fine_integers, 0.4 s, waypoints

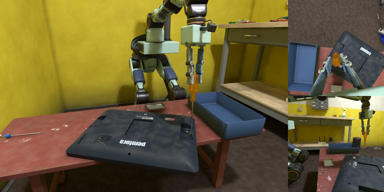R 771 -79 269, 15 -2 -99, 34 -94 7, 32. Camera 1342 -416 443, -91 22 -36, 24 97 -1
77071,-7905,26913,30389,5437,2277,3163

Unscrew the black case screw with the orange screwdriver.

77692,-7568,26535,30147,6546,2216,0
